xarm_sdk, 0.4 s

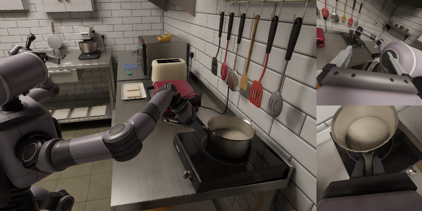R 541 -542 134, 35 -58 -74, -85 -53 1, 24. L 249 78 374, 23 -97 -7, -94 -24 24, 94. Camera -76 -870 587, 66 60 -45, 67 -74 -2
right.set_servo_cartesian([540.9, -542.2, 133.6, 179.4, -42.7, -57.5])
right.set_gripper_position(219)
left.set_servo_cartesian([249.4, 77.8, 373.5, 106.4, -75.4, -2.5])
left.set_gripper_position(850)

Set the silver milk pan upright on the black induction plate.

right.set_servo_cartesian([540.6, -541.3, 130.0, 179.4, -44.4, -57.6])
right.set_gripper_position(0)
left.set_servo_cartesian([248.6, 78.9, 373.6, 106.1, -75.5, -2.2])
